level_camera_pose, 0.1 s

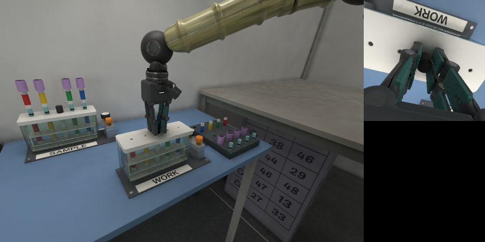R -66 233 477, 0 100 -2, -82 -1 -58, 19. Camera 1244, 2 40 92, 100 -6 0
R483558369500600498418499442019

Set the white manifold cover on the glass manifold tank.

R483558369500600498418499442034
